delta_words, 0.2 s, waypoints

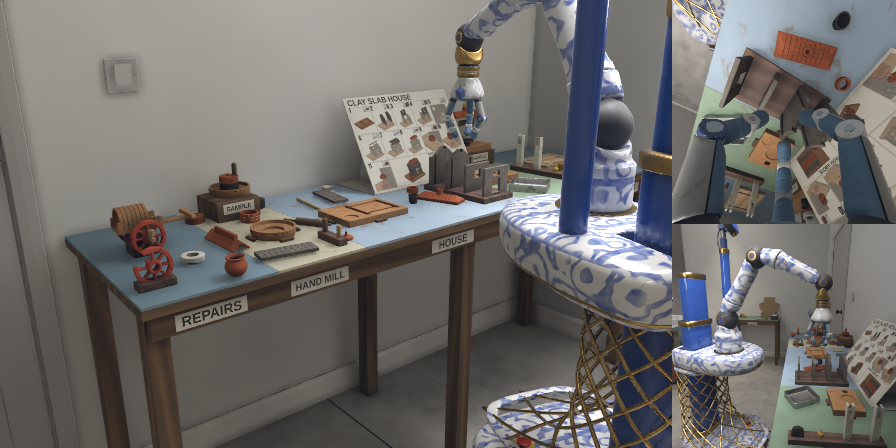R 351 264 1698, -1 100 1, -60 -1 80, 40, tips 0 -28 147, 24 14 147, -24 14 147. Base. Camera 442, -1 29 96, 100 3 0

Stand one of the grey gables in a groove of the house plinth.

R left 2 down 4 away 5 open 1t500499500i500500500m500500500
